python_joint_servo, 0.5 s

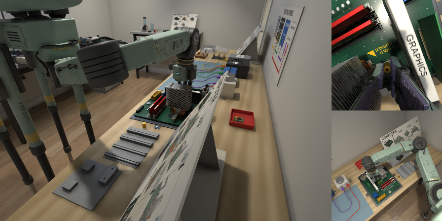R joints 31 106 -83 110 -73 94 -74, 637 187 60, 0 -5 -100, 45 89 -5, 11. Torso joints 618. Base. Camera 824 -479 410, -32 80 -51, 93 37 1
arm.servo_j([0.544, 1.849, -1.450, 1.914, -1.277, 1.638, -1.290])
arm.gripper.move(0.011)
torso.move(0.618)
base.move(0.000, 0.000, 0.000)

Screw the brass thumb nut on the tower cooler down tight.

arm.servo_j([0.545, 1.924, -1.501, 1.911, -1.225, 1.569, -0.223])
arm.gripper.move(0.008)
